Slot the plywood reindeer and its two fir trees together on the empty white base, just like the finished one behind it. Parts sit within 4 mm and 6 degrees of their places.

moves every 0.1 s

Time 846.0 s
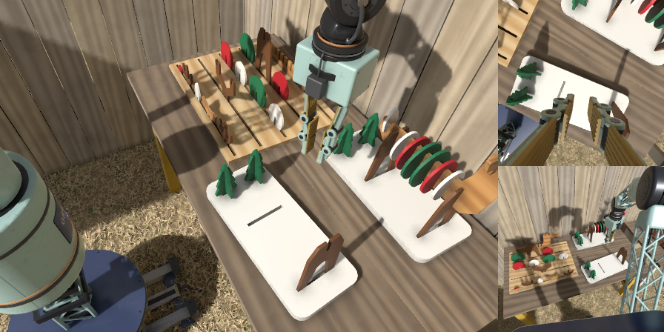C550 R538640385500600498576499435028e444485377

R494500558502488500500
R493501557502488501500
R493501557502487501500
R494501557502487500500
R494501557502487500500
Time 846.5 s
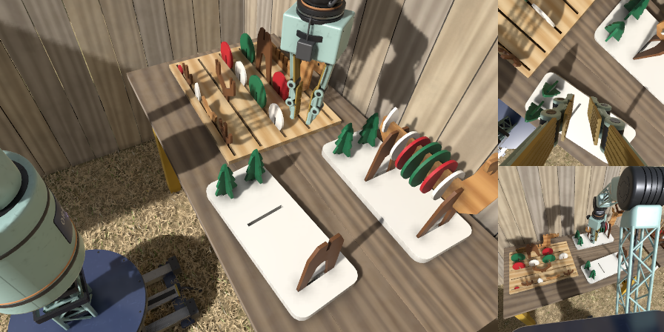C550 R534640415500600498589499454028e442486392

R493501558502487500500
R493501557502487500500
R493500557502487500503
R494501557502487501500
R495501557502487501500
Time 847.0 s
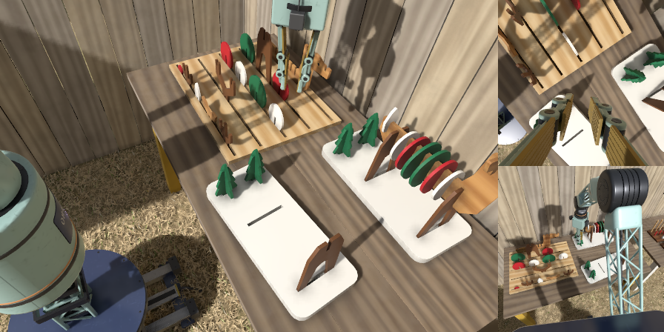C550 R530641443500600498596499474031e441489407

R494501557502487500500
R494501557502487500500
R493500558502487500500
R494501557501487500500
R494501557501487500500
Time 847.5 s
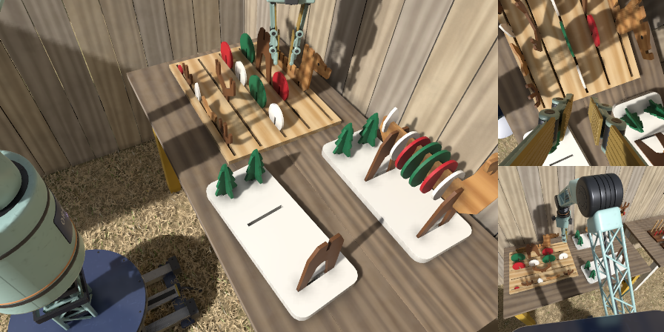C550 R526641476500600498600500500031e441495424

R494501557502487500500
R494501557502488500500
R493500558502488499500
R494501558502488499500
R494501557502489500500
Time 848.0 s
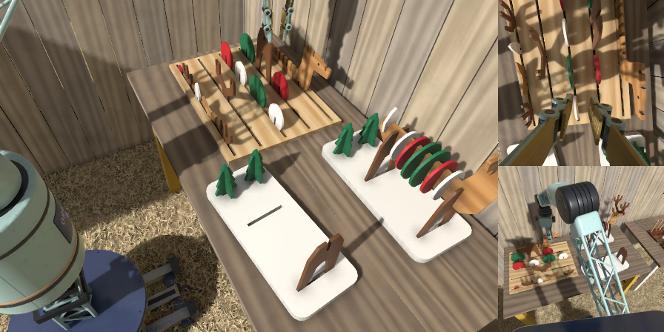C550 R522641506500600498597500523031e441503440

R494502556502489500500
R494503557502489500500
R494505557502490500500
R495510555502491500500
R495516550502493499500
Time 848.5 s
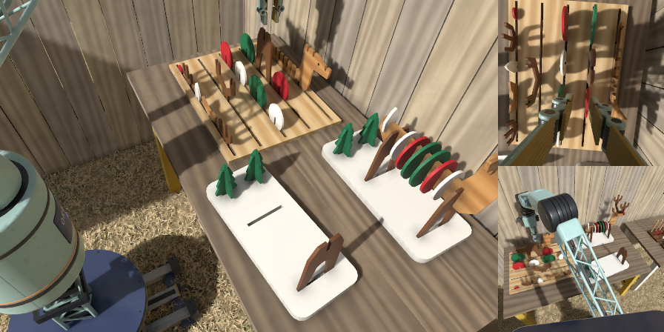C550 R519643536499600499591501541031e441517458

R495521543502495499500
R497525530
R499526518
R500522508
R501515502
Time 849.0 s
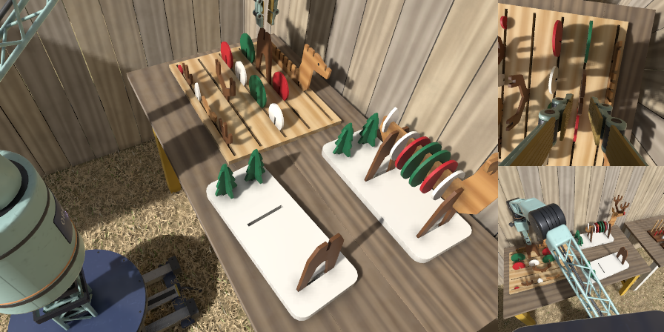C550 R517655550500600499589501545031e443529469

R501507499
hold
hold
hold
R500505500
